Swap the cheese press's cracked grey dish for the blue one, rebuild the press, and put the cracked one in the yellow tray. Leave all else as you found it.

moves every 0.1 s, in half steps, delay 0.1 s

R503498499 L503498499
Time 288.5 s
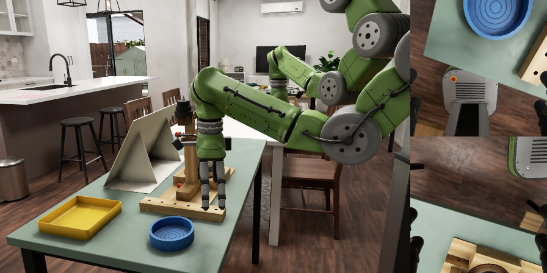C516 R568572531500600500505500400126t518426647i518574647m482574647r482426647e595528461 L503585423500600500495500600126t518574647i518426647m482426647r482574647e567540384

B499497495
B496488484
B491476469
B487465455
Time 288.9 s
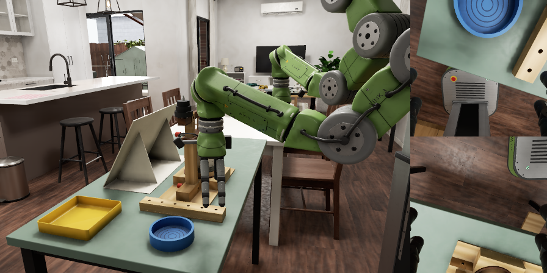C516 R575571536501600501500501400126t518426647i518574647m482574647r482426647e599528467 L504585432501600501500499600126t518574647i518426647m482426647r482574647e567540392

B484457444
B482452438
B481451436
B482453438
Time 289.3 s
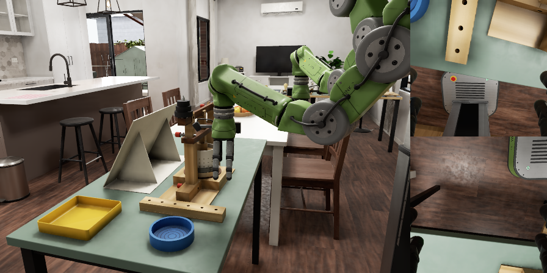C516 R606572565500600499482499402126t518426647i518574647m482574647r482426647e617528490 L518585475500600499518501598126t518574647i518426647m482426647r482574647e571540421

B484459445
B487467456
B491477469
L497500492 B496489485
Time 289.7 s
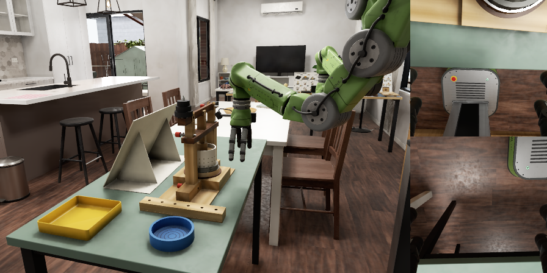C516 R633572580500600500469500405126t518426647i518574647m482574647r482426647e632527504 L533584503500600499531501595126t518574647i518426647m482426647r482574647e578540442

hold
hold
hold
hold
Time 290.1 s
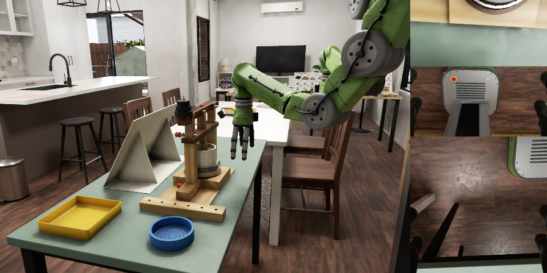C516 R633571579500600500468500405126t518426647i518574647m482574647r482426647e633527505 L532585502500600500532500595126t518574647i518426647m482426647r482574647e578540443

hold
hold
hold
R500498496
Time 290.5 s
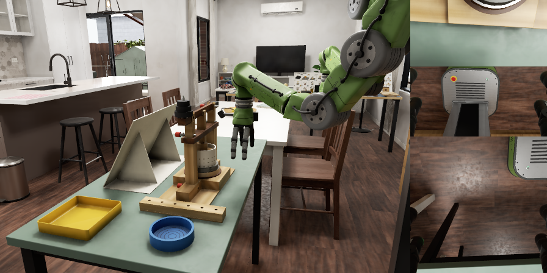C516 R634572580500600500468500405126t518426647i518574647m482574647r482426647e633528505 L533584504500600500532500595126t518574647i518426647m482426647r482574647e578540444

hold
Rt500501500i500499500m500499500r500501500 Lt500499500i500501500m500501500r500499500
R485492499501490503500t500507500i500494500m500494500r500506500 L495488485502494501500t500493500i500507500m500507500r500493500
R466484504500478506500t500512500i500488500m500488500r500512500 L486472471502488501500t500488500i500512500m500512500r500488500
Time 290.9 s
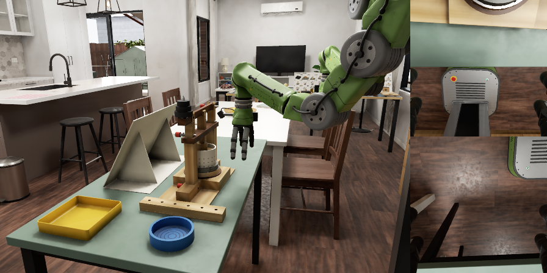C516 R632571580499600500471500404126t518429647i518571647m482571647r482429647e633527505 L532584502500600500530500595126t518571647i518429647m482429647r482571647e578540443

R440474505499462508500t500511500i500489500m500489500r500511500 L473454449502480501500t500489500i500511500m500511500r500489500
R414464506499448513500t500508499i500490499m500490499r500510499 L458438430504470501500t500492500i500511500m500511500r500489500
R404458504499442515500t500506500i500489500m500489500r500511500 L455436423504466501500t500494500i500511500m500511500r500489500
R406458505501442515500t500505500i500489500m500489500r500511500 L454436424502468501500t500495500i500511500m500511500r500489500
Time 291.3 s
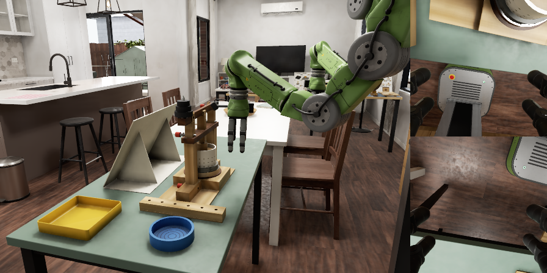C516 R615564581492600497507498400098t518442647i518556647m482556647r482444647e633523510 L524572489498600503511497599098t518558647i518444647m482444647r482556647e576539438

R407460507501444515500t500506500i500488500m500488500r500512500 L456436425502470501500t500495500i500511500m500511500r500489500
R402458509501440515500t500507500i500489500m500489500r500511500 L456430421504466501500t500493500i500509500m500509500r500491500
R396456509500436517500t500508500i500488500m500488500r500512500 L453428417503464503500t500492500i500504500m500504500r500496500
R394454508500434517500t500508500i500488500m500488500r500512500 L451426417501464503500t500491500i500503500m500503500r500497500
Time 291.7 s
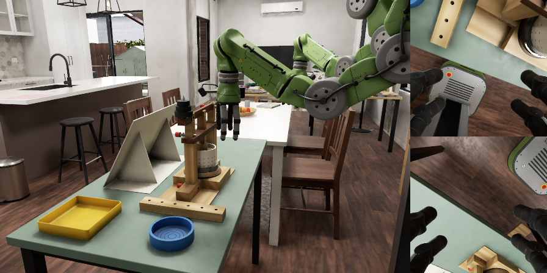C516 R592556583484598491550500413076t518450647i518542647m482542647r482458647e628517520 L514557472496600506486494599079t518550647i518455647m482455647r482545647e575527431

R392456508500434517500t500509500i500488500m500488500r500512500e461472558 L448426418502462501500t500501500i500505500m500505500r500495500
R390458503502434518500t500509500i500489500m500489500r500511500 L442426422504458501500t500493500i500518498m500518498r500482498
R388460495502432516500t500510500i500495500m500495500r500505500 L435426436502450501500t500499500i500501500m500501500r500499500
R389464487504430517500t500512500i500496500m500496500r500504500 L426432465499438497500t500500499i500497500m500497500r500503500
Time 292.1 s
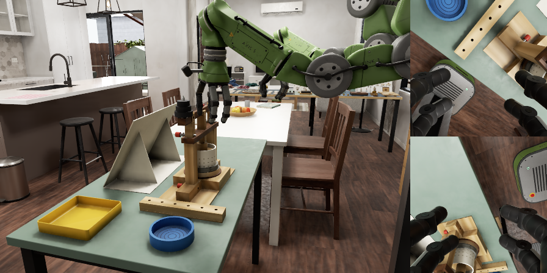C516 R568547584481596482586507449051t518462647i518529647m482529647r482471647e618509532 L501541456494600507454491589062t518544647i518466646m482465646r482534646e569512426

R388466480504430517500t500502499i500497499m500497499r500503499 L419444499498428495500t500499499i500492500m500492500r500508500
R389474472507430516500t500508498i500484496m500484496r500516496 L418464539497424492500t500498500i500496500m500496500r500504500e416436540
R390478464509428516500t500504500i500499500m500499500r500501500 L426478564497430492500e418442552
R392480458509428516500 L444488568496444494500e430458553
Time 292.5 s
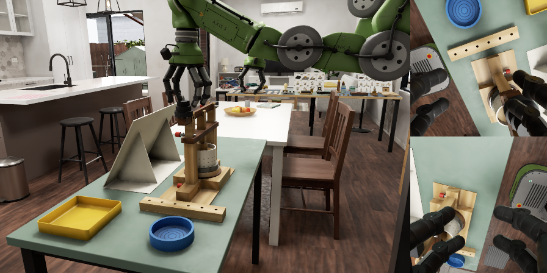C516 R543541577483595475598518502033t518471646i518520645m482520645r482480645e605502538 L483532462498600501414498552069t518543647i518458647m482458647r482542647e551497434

R397482452509430514500t500502501 L467496554497460497500e452474541
R399486444509432514500 L488498525500480500500e479490522
R401486440511432515500t500501500 Le495498507
R399486440511430517500 L505498498
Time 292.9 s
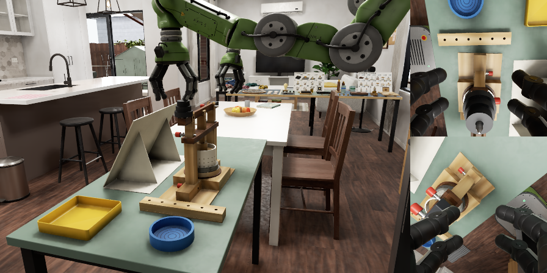C516 R520539567488596474582525552037t518473647i518526647m482526647r482473647e590496538 L478532469501600500406501535069t518543647i518458647m482458647r482542647e545493439

R399488440511432517500 L503498497
R403492446511436515500
R415492454510444513500e432476489
R438492467506460511500
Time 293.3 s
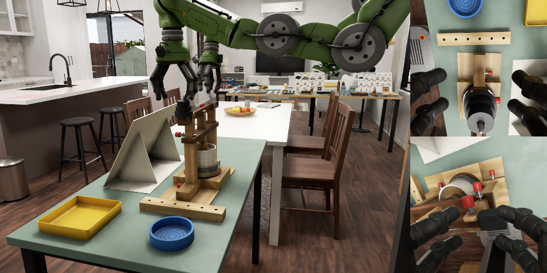C516 R499537555492597475545526585037t518473646i518527647m482527647r482473647e574489536 L478532469500600500406500535069t518543647i518458647m482458647r482542647e545494439

R465494480503476508500
R488494491502490505500
hold
hold
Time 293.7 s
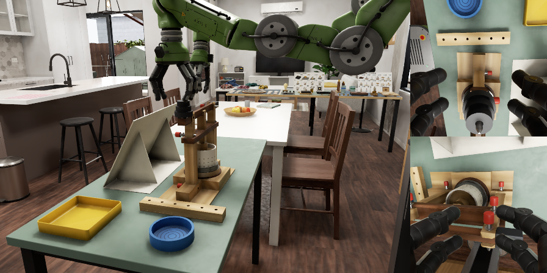C516 R494537552491597476534526590037t518473646i518527647m482527647r482473647e570487535 L478532469500600500407500536069t518543647i518458647m482458647r482542647e546494439

hold
hold
R499516497t500501500i500498500m500498500r500502500 L506508517t500498500i500502500m500502500r500498500
R499534497t500503499i500496499m500496499r500504499 L512518537t500497500i500504500m500504500r500496500e502502518
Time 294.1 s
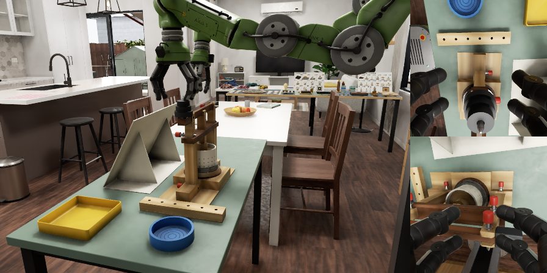C516 R494538552491597476535526590037t518473646i518526647m482526647r482474647e570488536 L479533471500600500407500536069t518543647i518458647m482458647r482542647e546494439

R501542498500498500500t500511497i500484495m500483495r500517495e495528502 L517524550t500488499i500518498m500518498r500482498e501496513
R502538501t500501500i500499500m500499500r500501500 L521526555t500498500i500503500m500503500r500497500
R504536500t500508498i500488497m500488497r500512497 L522534549t500501500i500497500m500497500r500503500
R503532499t500497501i500506502m500506502r500494502 L514538535
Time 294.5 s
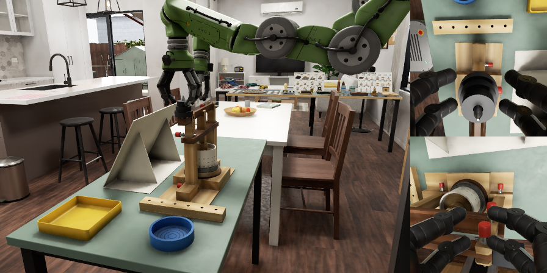C516 R494547552492597476534526591022t518480645i518518645m482517645r482483645e570494536 L482539482500600500407500536057t518538647i518465646m482465646r482535646e547496445

R503532497t500497502 L508542518
R501526496 L504536506
R501514496i500503501 L505522498
R503502497 L503506497
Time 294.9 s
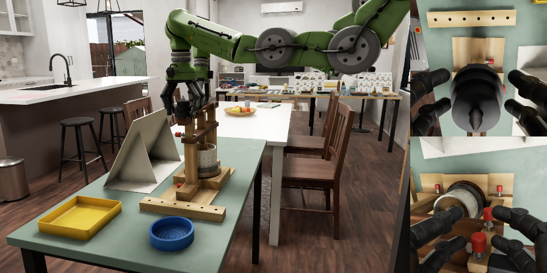C516 R493553552492597476534526590030t518477647i518523646m482522646r482478646e570497536 L483547485500600500407500535061t518539647i518461646m482461646r482539646e548501446

hold
hold
hold
hold
R503498497 L504498495
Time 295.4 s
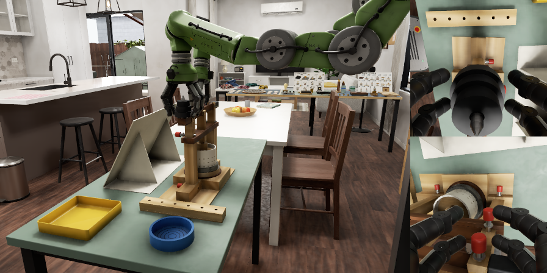C516 R494553552491597476534526590030t518477647i518523646m482522646r482478646e570497535 L483547485500600500407500535061t518539647i518461646m482461646r482539646e548501446

R506498496
hold
hold
hold
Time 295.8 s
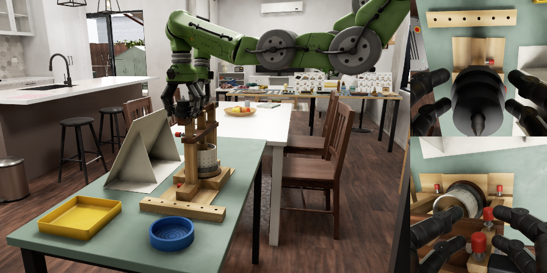C516 R494553552491597476534526590030t518477647i518523646m482522646r482478646e570497535 L483547485500600500407500536061t518539647i518461646m482461646r482539646e548501446

Rm500493501r500507501
Rm500492500r500508500
Rm500491499r500509499
Rm500490498r500510498
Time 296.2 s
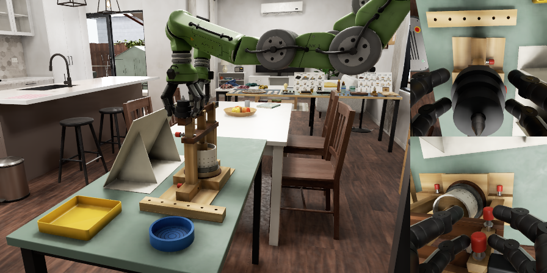C516 R494553552491597476534526590030t518477647i518523646m482516646r482484646e570497535 L483547485500600500407500536061t518539647i518461646m482461646r482539646e548501446

Rm500490498r500510498
Rm500490498r500510498
Rm500489497r500511497
hold
hold
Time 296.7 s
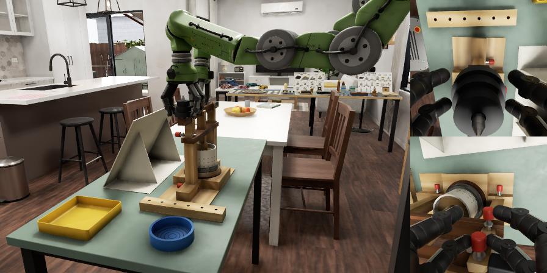C516 R494553552491597476534526590030t518477647i518523646m482514647r482486647e570497535 L483547485500600500407500536061t518539647i518461646m482461646r482539646e548501446

Lt500494500i500506500m500506500r500494500
Lt500489500i500511500m500511500r500489500
Lt500488500i500512500m500512500r500488500
Lt500488500i500512500m500512500r500488500
Lt500497499i500504499m500504499r500496499
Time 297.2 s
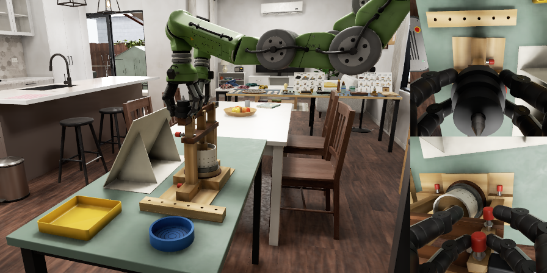C516 R494553552491597476534526590030t518477647i518523646m482514647r482486647e570497535 L483547485500600500407500536040t518528647i518471647m482471647r482528647e548501446

Lt500488495i500518494m500518494r500482494
L503498497t500477491i500532487m500532487r500469487
Lt500473489i500537483m500537483r500463483
L503484499r500464484
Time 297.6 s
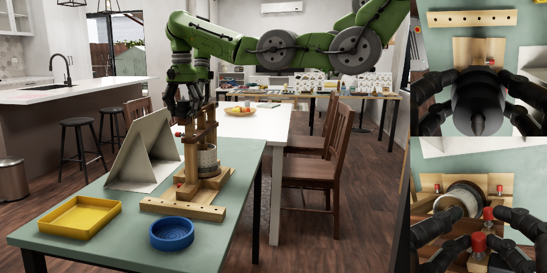C516 R494553552491597476534526590030t518477647i518523646m482514647r482485647e570497535 L483547485500600500407500536037t519526646i518473646m482473646r482526646e548501446

L503460499m500536484
Re495496502 L503436499e489470506
L503424497e488460508
R498498499 L503424497e492442505
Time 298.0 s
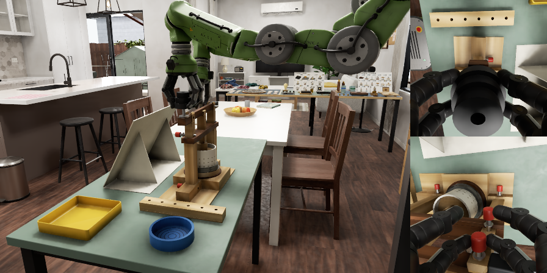C516 R494553552492597476534526590030t518477647i518523646m482514647r482486647e570497535 L483539485500600500407500535037t519526646i518473646m482473646r482526646e548498446

R485498505 L503428497e492436503
R478498507 L516452491e504466500
R476496508 L536486484e525500486
R476496508 L562518472500500500500
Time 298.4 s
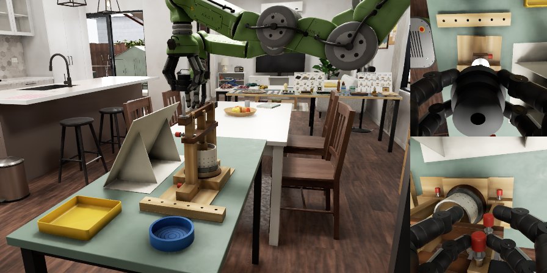C516 R489553554492597475534526590030t518477647i518523646m482514647r482485648e566492537 L486528483500600500407500535037t519526646i518473646m482473646r482526646e550489445

R476494508 L588538461502500501500
R485494505e477480510 L601554455e544530476
L599566455503500499500
L584582460
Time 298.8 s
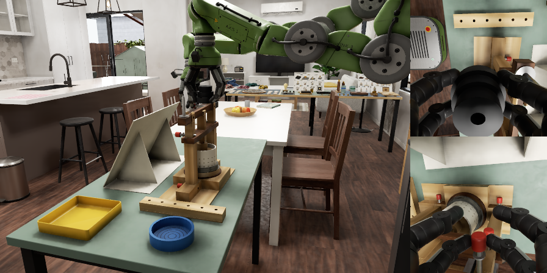C516 R485553556492597475534526590030t518477647i518523646m482514648r482486648e561488539 L505539475499600502406498535037t519526646i518473646m482473646r482526646e569501434

L563598469500498500500
R503500499 L540612479
L518618486497498497500
L506620490
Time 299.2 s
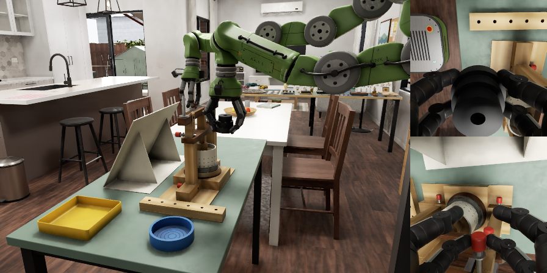C516 R485552556491597476534526590030t518477647i518523646m482514648r482486648e561488539 L515563470499600502406498534037t519526646i518473646m482473646r482526646e579518428

L503620493499498497500
L505618491
L505616491499498502500
L505614491499498502500
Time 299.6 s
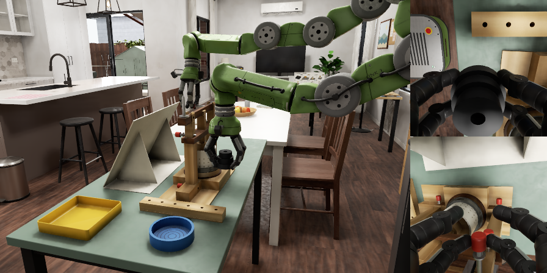C516 R484553556491597476534526590030t518477647i518523646m482514648r482486648e561488539 L515591469501600500406501533037t519526646i518473646m482473646r482526646e580530427

L505608493
L504594495
L501572496499498502500
L501554496
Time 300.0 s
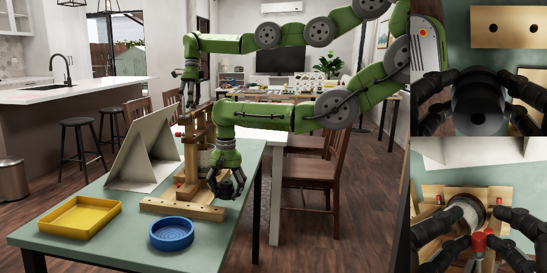C516 R484553556491597476534526591030t518477647i518523646m482514648r482486648e561488539 L515613468501600499405501532037t519526646i518473646m482473646r482526646e579535427

L503540499
L503526499
Le501510498
L503498497
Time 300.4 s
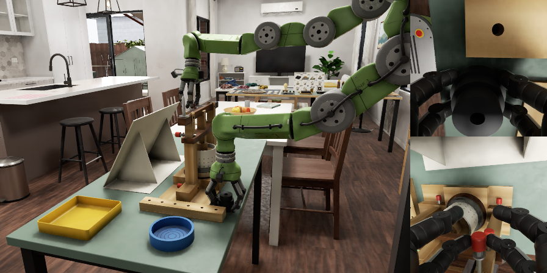C516 R485553556491597476534526590030t518477647i518523646m482514648r482486648e561488539 L515619468500600499405501532037t519526646i518473646m482473646r482526645e579537428

hold
hold
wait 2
R506496496
hold
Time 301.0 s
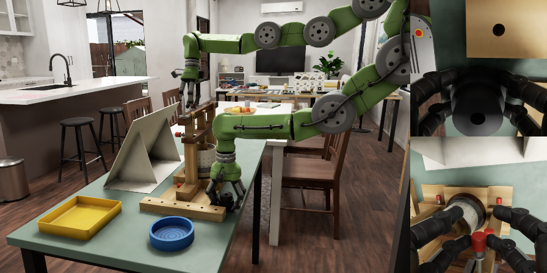C516 R485553556491597476534526590030t518477647i518523646m482514648r482486648e561488539 L515619468500600500405501532037t519526646i518473646m482473646r482526645e579537428

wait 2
L503502499t500487496i501520494m501520494r501481494
L503496499t500501500i500501500m500501500r500499500
L503478497i500499500m500499500r500501500
L500456500t500501500i500499500m500499500r500501500
